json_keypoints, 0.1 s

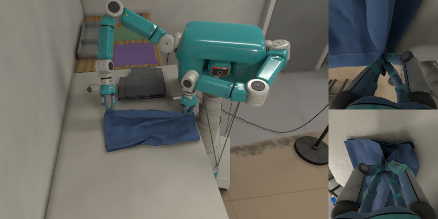R 363 -519 81, 49 17 -86, -80 48 -36, 4, tips 0 -9 123, 9 0 123, 0 9 123, -6 0 124. L 288 -129 53, -1 0 -100, -48 -88 1, 5, tips 0 12 121, 2 0 126, 0 -6 127, -9 0 117. Base. Camera 1207 -77 946, -71 -13 -69, -19 98 0
{"right": {"points": [304.4, -539.4, 183.7, 372.5, -525.1, 85.2, 353.2, -513.6, 76.5], "thumb": [0.0, -8.7, 122.7], "index": [9.3, 0.0, 123.3], "middle": [0.0, 8.9, 123.2], "ring": [-5.8, 0.0, 123.9]}, "left": {"points": [288.8, -128.8, 172.8, 281.8, -140.0, 52.9, 293.8, -118.2, 52.7], "thumb": [0.0, 12.1, 121.1], "index": [1.8, 0.0, 126.0], "middle": [0.0, -6.2, 127.0], "ring": [-9.2, 0.0, 117.1]}, "base": [0.0, 0.0, 0.000]}

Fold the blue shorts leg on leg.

{"right": {"points": [288.8, -544.6, 167.2, 357.7, -528.8, 69.7, 341.9, -519.3, 62.1], "thumb": [0.0, 19.1, 100.4], "index": [-30.1, 0.0, 85.7], "middle": [0.0, -29.5, 85.9], "ring": [30.3, 0.0, 84.8]}, "left": {"points": [282.8, -130.1, 165.6, 277.0, -139.2, 45.7, 286.7, -121.7, 45.5], "thumb": [0.0, -11.9, 102.8], "index": [-42.3, 0.0, 82.8], "middle": [0.0, 39.7, 82.6], "ring": [12.9, 0.0, 99.9]}}
